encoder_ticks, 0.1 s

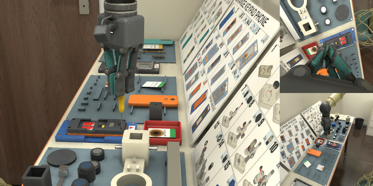R joints 112 43 57 118 -82 -68 -164, 638 -156 124, -2 0 -100, -79 62 1, 6. Torso joints 677. Base. Camera 726 -852 404, -6 92 -39, 100 7 0
3326,2542,2696,3392,1112,1274,187,6,677,0,0,2048

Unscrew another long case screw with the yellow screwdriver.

3328,2542,2695,3393,1112,1274,186,0,677,0,0,2048
